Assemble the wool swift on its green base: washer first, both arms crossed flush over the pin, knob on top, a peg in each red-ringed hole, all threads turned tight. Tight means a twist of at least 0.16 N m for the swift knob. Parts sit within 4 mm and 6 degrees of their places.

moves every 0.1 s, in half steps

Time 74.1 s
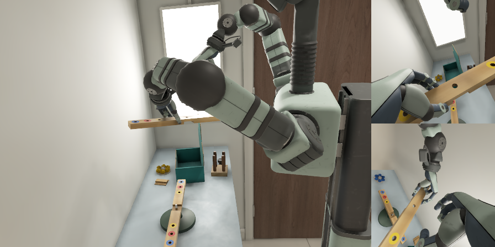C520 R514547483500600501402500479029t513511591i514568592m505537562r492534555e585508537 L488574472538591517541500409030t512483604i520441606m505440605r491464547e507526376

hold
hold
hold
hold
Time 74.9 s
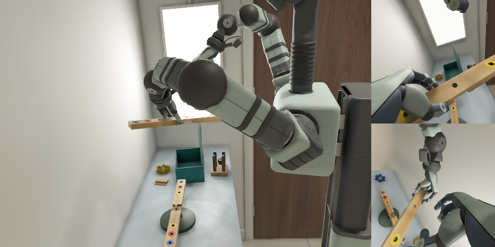C520 R514547483500600500402500478029t513511591i514568592m505537562r492534555e585508537 L488574472537591516541500409030t514483605i520441606m505441605r491464547e507526375

L496524501500504500500
L489554500501508497500
L483584500501512497500
L477598502501516497500t503467487
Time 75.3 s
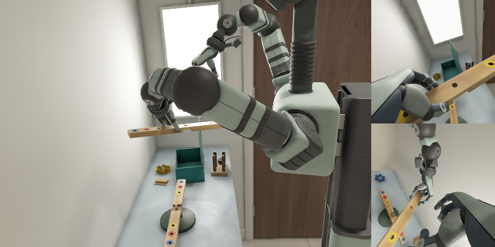C520 R514547483500600500402500478029t513511591i514568592m505537562r492534555e585508537 L486581472539591515537499407030t514483605i520441606m505441605r491464547e504530377

L475606503501518497500
L478608504501518497500
L478608504501516497500
L477608502501516497500
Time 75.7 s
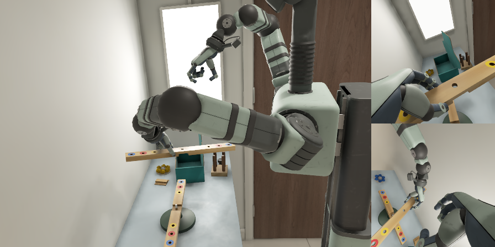C520 R514547483500600500402500478029t513511591i514568592m505537562r492534555e585508537 L480607473542590510524499403030t513483604i520441606m505440605r491464547e496540383

L477608502501518497500
L477610502501518497500
L477610502501516497500
L477608502501516497500
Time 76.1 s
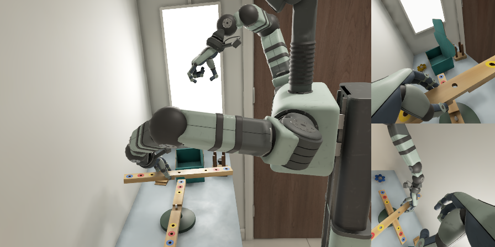C520 R514547483500600500402500478029t513511591i514568592m505537562r492534555e585508537 L475630473545589505512499401030t513483604i520440606m505440605r491464547e489553393

L479602502501516497500
L484594502501512497500
L490576502502508499500
L497558499500504500500
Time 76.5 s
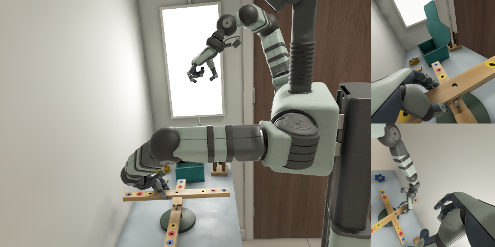C520 R514547483500600500402500478029t513511591i514568592m505537562r492534555e585508537 L471649474547588501502500400030t513483604i520440606m505440605r491464547e487568403

L501530497
hold
Lt503468488i498519494
hold
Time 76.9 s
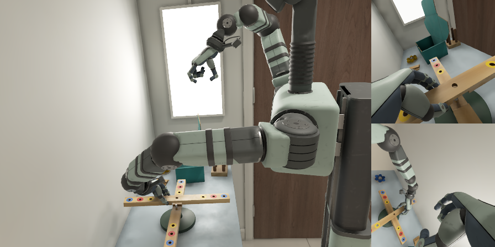C520 R514547483500600500402500478029t513511591i514568592m505537562r492534555e585508537 L471654473547588501502500400030t513483604i520441606m505440605r491464547e487571404

hold
hold
L500498500
hold
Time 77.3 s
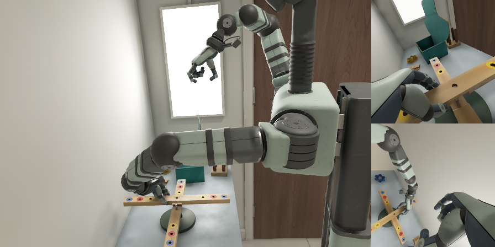C520 R514547483500600500402500478029t513511591i514568592m505537562r492534555e585508537 L471654473547588501502500400030t512483604i520441606m505440605r491464547e487571404

L501496502
hold
hold
hold
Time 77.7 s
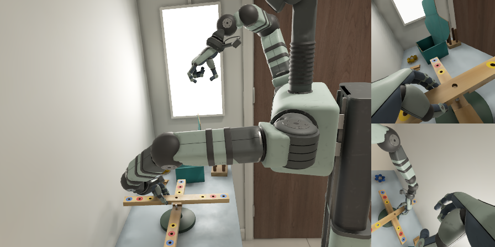C520 R514547483500600500402500478029t513511591i514568592m505537562r492534555e585508537 L470653474547588501502500400030t512483604i520441606m505440605r491464547e487571404

L502500499499504498500
L498504501500510496500
L498508501500514494500
L496510501499514492500
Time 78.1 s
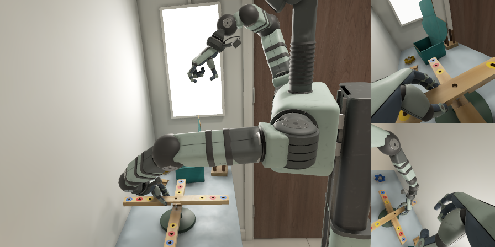C520 R514547483500600500402500478029t513511591i514568592m505537562r492534555e585508537 L470654474549587499497500400030t512483604i520441606m505440605r491464547e487574408

L498508501500510494500
L500508500
L504508499500502500500
L504508499
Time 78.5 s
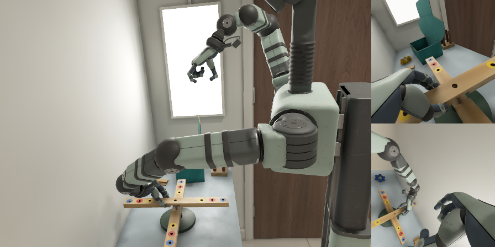C520 R514547483500600500402500478029t513511591i514568592m505537562r492534555e585508537 L469657474551586495491500400030t512483604i520441606m505440605r491464547e488578411

L504508499
L502510499
L502510499
L502508499
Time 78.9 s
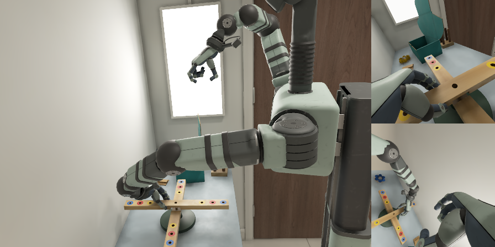C520 R514547483500600500402500478029t513511591i514568592m505537562r492534555e585508537 L469659474551586495491500400030t512483604i520441606m505440605r491464547e488580412

L502508499
L502508499
L504508499
L504508499
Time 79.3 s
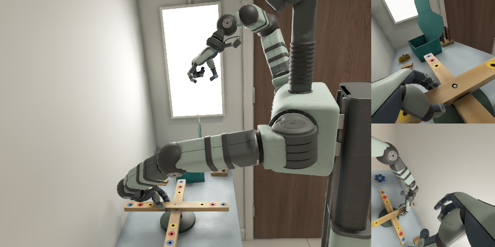C520 R514547483500600500402500478029t513511591i514568592m505537562r492534555e585508537 L469661474551586495491500400030t512483604i520441606m505440605r491464547e488582413

L502508499
L502508499
L504508499501500502500
L504508499502500510500
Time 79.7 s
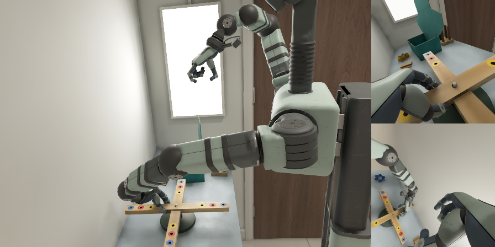C520 R514547483500600500402500478029t513511591i514568592m505537562r492534555e585508537 L469663474551586495491500400030t512483604i520441606m505440605r491464547e489584413

L504506499501500513500
hold
hold
L502498499499500498500
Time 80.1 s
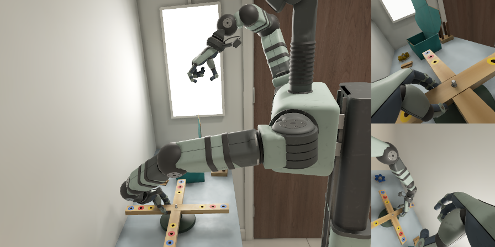C520 R514547483500600500402500478029t513511591i514568592m505537562r492534555e585508537 L470665474546589495491500400030t512483604i520441606m505440605r491464547e488582412

hold
hold
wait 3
Ri499501501
Rt501498505i499505506
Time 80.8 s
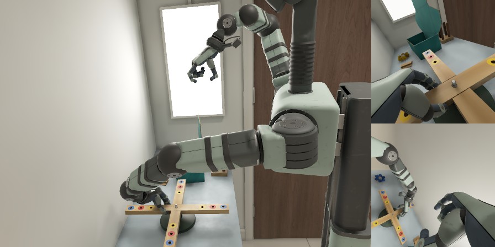C520 R514547483500600500402500478029t513511591i513568592m505537562r492534555e585508537 L470665474547588495491499400030t512483604i520441606m505440605r491464547e488582413

Rt502491511i499512512
Rt502483512i500515511
Rt499482507i501515505
Rt500487502
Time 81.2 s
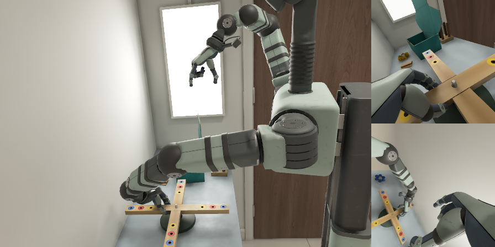C520 R514547483500600500402500478053t515496604i512585604m505537562r492534555e585508537 L470665474547588495491499400030t512483604i520441606m505440605r491464547e488582413

Rt498494500
hold
hold
hold
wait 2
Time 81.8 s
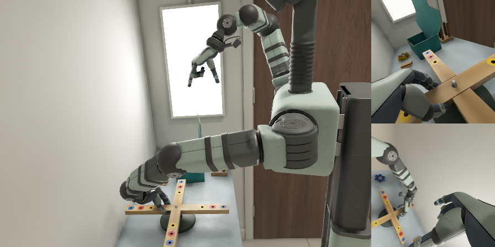C520 R514547483500600500402500478060t513490603i513589604m505537562r492534555e585508537 L470665474547588495491499400030t512483604i520441606m505440605r491464547e488582413

R509516529500496500500t499506501i499492502e494522534 Lt504476493i499513496m500510497
R515534561500492500500t499509501i499488502e500544566 Lt501493499i500504499m500503499
R519548587500488500500t500512501i500486501e516560582 L502500499t500501500i500499500m500499500
R523552598500488500500t500512500i500488500e531566580
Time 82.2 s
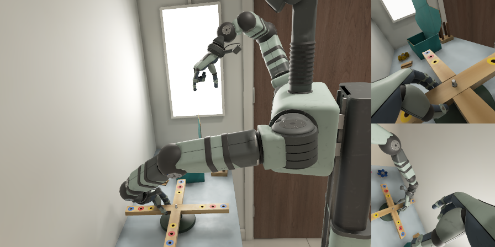C520 R516555496500600500404500472043t513500605i513575605m505537562r492534555e586515548 L469665474547588495491499400033t512485605i520439606m506439605r491464547e488583412

R524556600500486500500t500512500i500490500 Lt499500500i499499500m500499500
R523556598500486500500t500505500i500496500 Lt499500500m500499500
R522556596500486500500t500505500i500497500 Lt500502500i500497500m500497500
R523556598500486500500i500497500 L499494498t500506500i500494500m500493500r500501503
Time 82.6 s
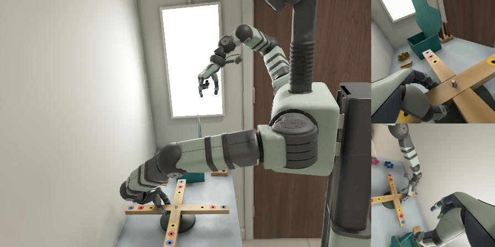C520 R520565515500600499407500464032t513508605i513569605m505537562r492534555e595531563 L470665474547588495491499400036t512486605i519438606m506437605r491464547e488583412

R522556596502486499500t500505500i500494500m500500498r500501498 L487468501t501508500i500491500m500491500r500502505
R522554596502488499500t500501500i500499500m500500501r500500501 L476438499i500492500m500491500r500502506
R522554596502488499500t500501500i500501500m500500501r500500501 L478412487m500496500r500501505
R525556598500486500500m500500501 L492398473t500501500
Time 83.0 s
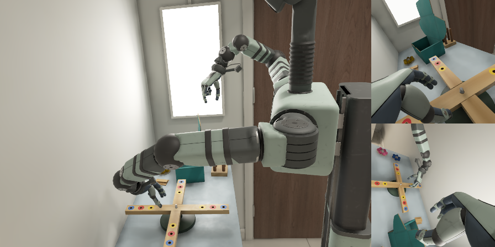C520 R525578538500600499411500455028t513511605i513567605m505537563r492534555e604547570 L465651473547588495491499400053t512493605i520429606m506428605r491466554e487576411

R524556596501486502500 L511394462r500500502
R523556594503486501500 L523394453
R521560593502486499500 L528398451
R521564593502486499500 L528398451
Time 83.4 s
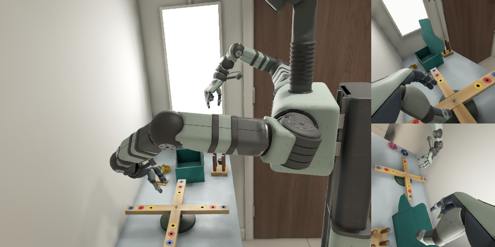C520 R528589556500600499415499447028t513511605i512567605m505537562r492534556e609558572 L469632465546589495491499400053t512493605i520428606m506428605r491466555e488556398

R522568590502486499500 L528398451
R520570586503486501500 L528398451
R521574582503488501500 L528398451
R521580576503488501500 L528402451
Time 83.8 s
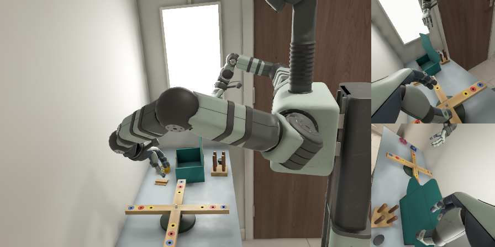C520 R533606577500600499421500439028t513511605i512567605m505537562r492534556e610562573 L475609454546589495491499400053t512493605i520428606m506428605r491466555e495540385

R518588564502488499500 L524412456e533462451
R516598552502490499500 L521428464e527474460
R513606529503492501500 L511458479e516486481
R511610506 Le506494498
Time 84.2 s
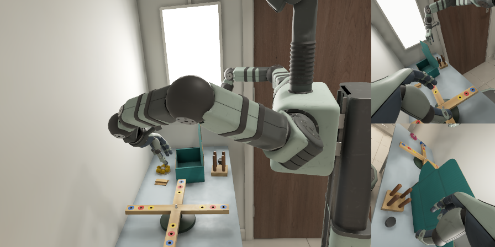C520 R536625586500600500425500434028t513511605i512567605m505537562r492534556e607564573 L479597448546588495492499400053t512493605i520428606m506428605r491466555e502533377

R509610484500498500500 L501498497
R505608468
R503606464 L501500497502500499500
R503602469
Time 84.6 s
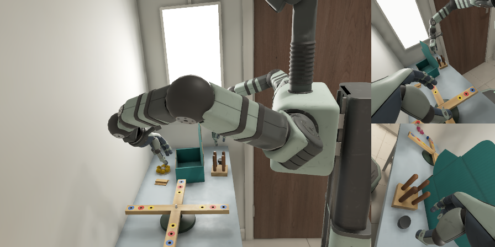C520 R537651581501600500426500433028t513511605i513567605m505537562r492534556e607569574 L479597449547588496491500400053t512493605i520428606m506428605r491466555e502533377

R502586478
R501568487
R500538496
R501512497
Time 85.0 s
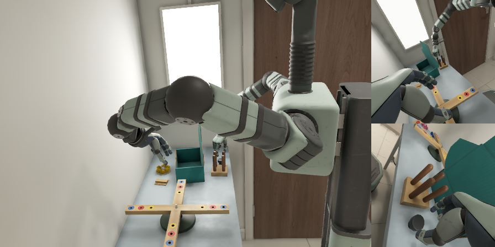C520 R537663579501600500426500433028t513511605i513567605m505537562r492534556e602571574 L479597449547588496491500400053t512493605i520428606m506428605r491466555e502534377

hold
hold
hold
hold
R499496496 L500500496
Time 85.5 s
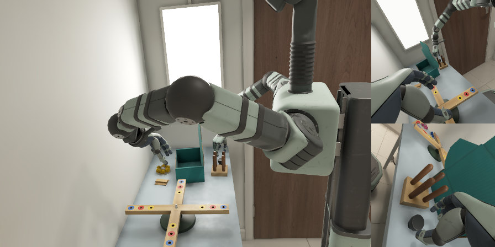C520 R537663579500600500426500433028t513511605i513567605m505537562r492534556e602571574 L479597449547588496491500400053t512493605i520428606m506428605r491466555e502534377

hold
R500496496
hold
hold
R499520498501490502500
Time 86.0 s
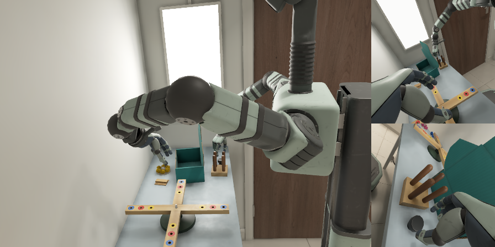C520 R536663579500600500426500433028t513511605i513567605m505537562r492534556e602571574 L479597448547588496491500400053t512493605i520428606m506428605r491466555e502534376

R499544498501482502500
R499552498500484500500 L501500497
R499544498500492500500
R501524497
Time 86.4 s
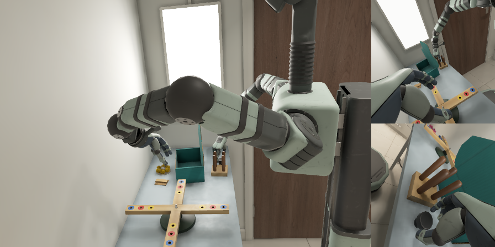C520 R536672579500600500433500426028t513511605i513567605m505537562r492534556e594574574 L479597448547588496491500400053t512493605i520428606m506428605r491466555e502534376

hold
hold
hold
Rt500502500i500498500
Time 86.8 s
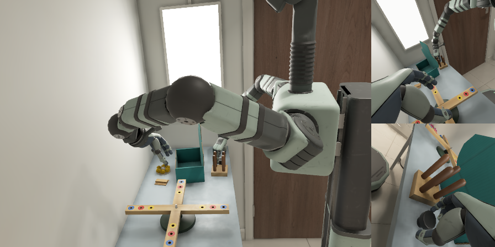C520 R536673579500600500433500426028t513511605i513567605m505537562r492534556e593574574 L479597448547588496491500400053t512493605i520428606m506428605r491466555e502534376

Rt500505500i500495500
hold
Rt500505500i500495500
Rt500504500i500495500
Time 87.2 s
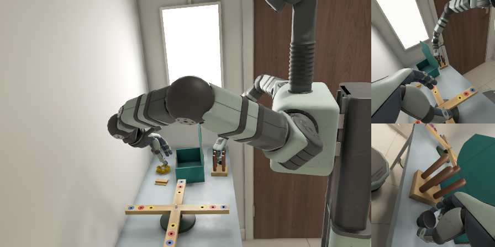C520 R536673579500600500433500426022t513515605i513563605m505537562r492534556e593574574 L479597448547588496491500400053t512493605i520428606m506428605r491466555e502534376

Rt500504500
Ri500496499
Rt500508498i501492498m500500498r500500498
Rt501513497i502487497m500500497
Rt501514497i502487497r500500497
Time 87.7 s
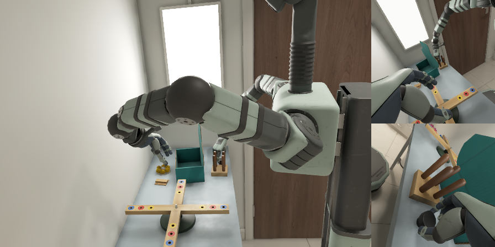C520 R536673579500600500433500426017t513519604i513560605m505537561r492534554e593574574 L479597448547588496491500400053t512493605i520428606m506428605r491466555e502534376

R502494499t501514497i501486497m500500497
R500470500500498500500m500500497r500500498
R500444504500496500500r500500498
R496430519500484500500i502487497m500500497r500500498
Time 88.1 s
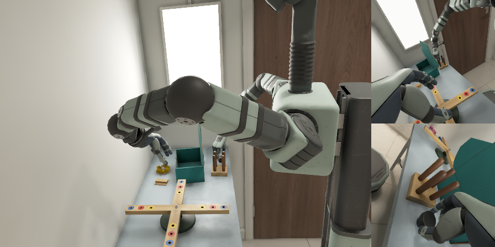C520 R536670579500600500433500425016t513519604i512559605m505537558r492534552e595572574 L479597448547588496491500400053t512493605i520428606m506428605r491466555e502534376

R494426530502474499500t501513497i502488497r500500498e473470497
R495412515502474499500t501512497i502489497m500500498r500500498e484462498
R501400487500482500500t501511498m500500498r500500498e514460497
R508402471500488500500i502490498r500501498e526460494
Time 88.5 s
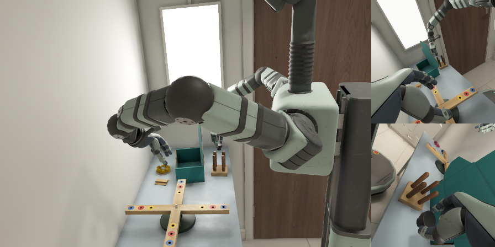C520 R535650582499600501447500415016t513519604i513559605m505537555r492534549e595564574 L478597448547588496491500400053t512493605i520428606m506428605r491466555e502534376

R510418470499492498500t501512497i502488497m500501498e522468496
R505450481t501514497r500501499e507482497
R502480493500498500500i501487497r500501499
hold
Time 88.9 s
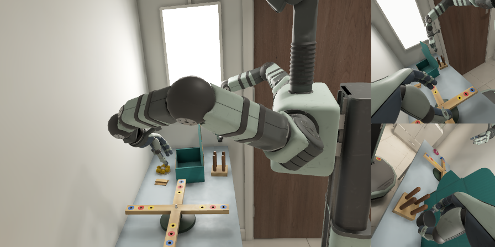C520 R536639579500600501450500414017t513519604i513559605m505538553r492535548e599560573 L479597448547588496491500400053t512493605i520428606m506428605r491466555e502534376

Rr500501499
hold
hold
R502498495
